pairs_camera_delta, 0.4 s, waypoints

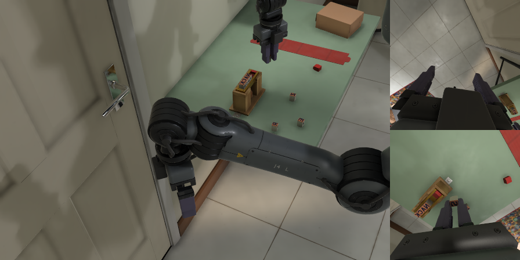R 238 -233 1406, 9 69 72, 89 -38 25, 17. L -26 130 929, 9 69 72, -26 -68 69, 94. Base. Camera 1806, -9 -69 -72

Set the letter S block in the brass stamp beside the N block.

R: position x=-20 y=-5 z=-13 rotation rx=-3.5 ry=-27.0 rz=-28.0 grip=-17 | L: position x=+0 y=+0 z=+0 | base forward=+0 left=+0 turn_left=+0.0
